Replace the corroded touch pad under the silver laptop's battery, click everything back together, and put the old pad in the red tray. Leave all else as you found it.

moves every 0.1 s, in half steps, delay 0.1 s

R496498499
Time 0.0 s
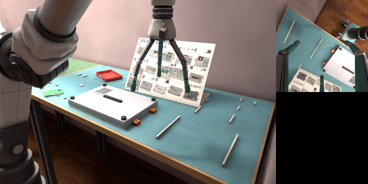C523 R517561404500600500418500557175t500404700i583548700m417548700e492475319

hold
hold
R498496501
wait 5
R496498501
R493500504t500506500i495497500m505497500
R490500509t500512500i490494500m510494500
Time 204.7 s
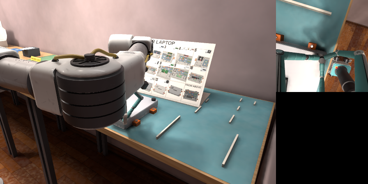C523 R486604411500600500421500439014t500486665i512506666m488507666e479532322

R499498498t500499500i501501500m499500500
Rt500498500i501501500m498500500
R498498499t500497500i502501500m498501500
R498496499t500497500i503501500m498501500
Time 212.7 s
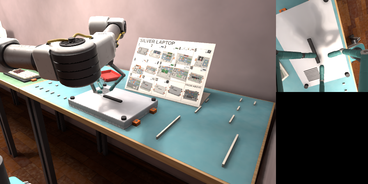C523 R462592453500600500400500495042t500473668i524513668m476513668e462532367

R439498574497518497500i508505519m492505519
R424496590497522497500t500495511i504502512
R419496600497526497500
R417496602499528496500m500500501
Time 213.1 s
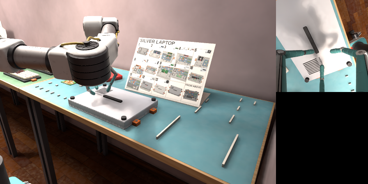C523 R452592466502600498400502506064t500462688i534519688m467519688e469538385

R415498603498528494500e518522640
R415498601498526494500e508514641
R415498601498526494500e500492641
R415496601499526496500e492472634
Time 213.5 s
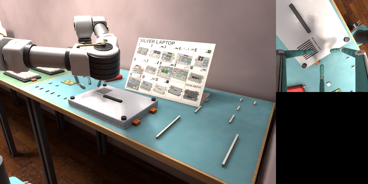C523 R438592484504600497403505523064t500461689i534519689m467519689e471540412

R417496600499528496500e486456626
R417496600501528496500e475456626
R417498600501528496500e467466625
R417500600501526496500e458464623
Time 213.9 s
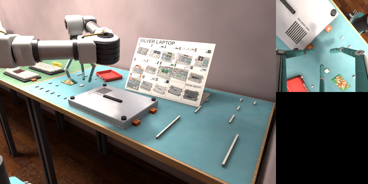C523 R424592502506600495408508538064t500461689i534519689m467519689e467533436

R417498602501526496500e449468621
R417498600500526494500
R418502598500524494500
R426516588501520496500
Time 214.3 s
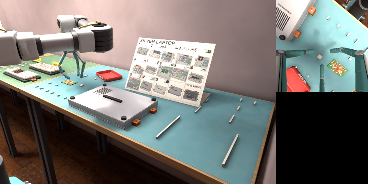C523 R410592519509599493416511552064t500461689i534519689m467519689e456528458

R437528575501516498500
R454540553
R470542535
R484536517
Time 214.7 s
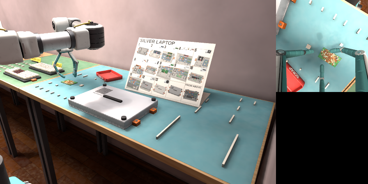C523 R400598532509599492421513560064t500461689i534519689m467519689e448531469

R491524506502500499500
R496510501
hold
hold
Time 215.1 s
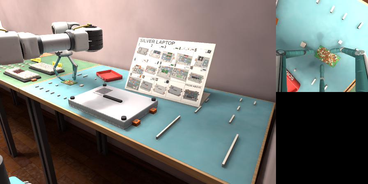C523 R399602533510599492421512560064t500461689i534519689m467519689e448533470

hold
R498504501
R498510501500502500500
R498518501
R498522501
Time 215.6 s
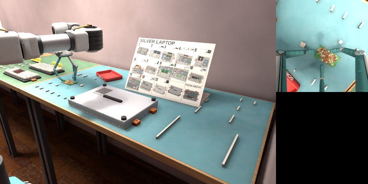C523 R399603534509599493421512560064t500461689i534519689m467519689e448534470

R496520501
R496514501
hold
R498502499
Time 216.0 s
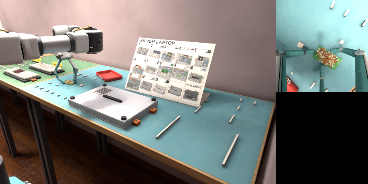C523 R399607534509599492421512561064t500461689i534519689m467519689e447535470

hold
hold
R498508501t500504491i496498492m504498492
R498514501t500505499i494497499m506497499
R496514501t500511497i487493496m513493496
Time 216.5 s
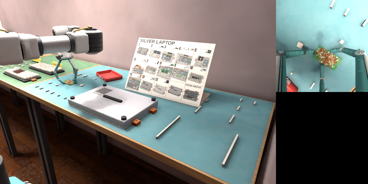C523 R399608534509599493421512561058t500464684i531517685m469518685e448536470

Rt500504501i494497500m506497500
hold
hold
hold
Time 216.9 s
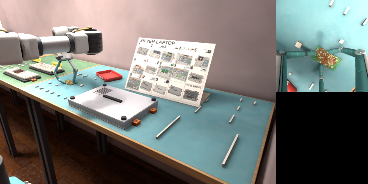C523 R398608534509599493421511561052t500469684i530514684m470514684e447536470

R501504498i494500500m505500500
R501502498
R501494498
R499486498
R499474498
R498464499t500501499i494499498m507498498
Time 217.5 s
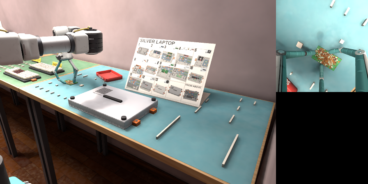C523 R399607534509599493421512561052t500469684i530515685m470515685e447535470

R496464499t500502498i493498497m508498497
R496474499t500503499i491497497m509497497
R498486499t500503499i490497497m510497497
Ri489496497m511496497
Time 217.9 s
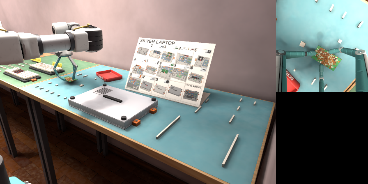C523 R399602534509599493421512561050t500472683i530514685m470514685e447533470

R498496499t500503499i488496496m512496496
Ri487496496m513496496
hold
hold
hold
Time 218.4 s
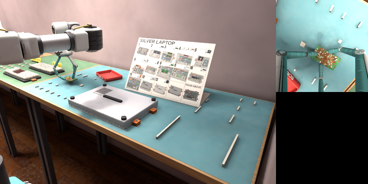C523 R399602534509599493421512561047t500475682i530513684m470513684e447533470

R505486503
R516472506
R538458517500504500500
R560454525500508500500
R586464535500514500500
